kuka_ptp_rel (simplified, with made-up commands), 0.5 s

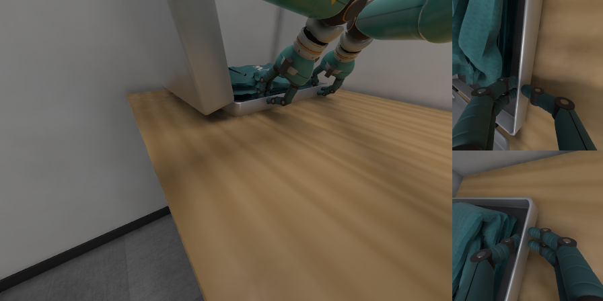R joints 92 15 28 21 -12 -49 126, 836 -239 32, 65 -2 -76, -47 -80 -38, 8, tips 0 -17 145, 12 9 146, -12 8 146. L joints 107 2 -77 34 -127 84 -77, 660 -47 32, 43 32 -84, -59 -61 -53, 2, tips 0 -2 139, 12 -20 148, -12 -21 149. Torso joints 420. Base. Head 8 34. Camera 189 13 170, 82 12 -56, 14 -99 0

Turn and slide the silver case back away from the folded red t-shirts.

R: PTP_REL {A1 -1.19, A2 -0.55, A3 0.10, A4 2.80, A5 0.25, A6 -1.45, A7 -0.56}
R: GRIP(32.7)
R: SET_thumb({thumb_x 0.0, thumb_y -9.8, thumb_z 0.8})
R: SET_index({index_x 0.0, index_y 11.8, index_z 0.8})
R: SET_middle({middle_x 0.0, middle_y 13.0, middle_z 1.0})
L: PTP_REL {A1 0.08, A2 -0.44, A3 0.01, A4 -0.76, A5 0.04, A6 -0.21, A7 -0.23}
L: GRIP(29.9)
L: SET_thumb({thumb_x 0.0, thumb_y 20.9, thumb_z 5.8})
L: SET_index({index_x 0.0, index_y -4.8, index_z -0.8})
L: SET_middle({middle_x 0.0, middle_y -4.1, middle_z -1.4})
